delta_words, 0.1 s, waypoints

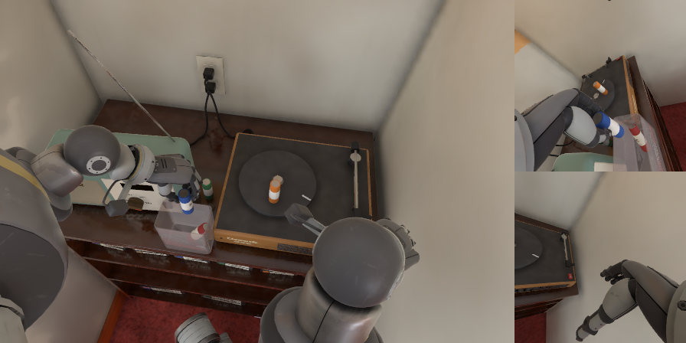R 161 449 162, 0 100 0, 81 0 59, 81, tips 13 -10 103, 18 89 104, 3 90 105, -11 90 102, -24 88 86. L -129 551 315, 3 100 1, -93 3 -36, 13, tips 12 -25 104, 18 -53 106, 3 -49 105, -11 -45 102, -23 -48 92. Camera 741, 2 83 56, 100 -2 0

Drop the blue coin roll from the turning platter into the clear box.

R right 0 L left 7 down 5 near 6 tipaway 0 close 13t502484495i499514496m500503499r500498500l500499500
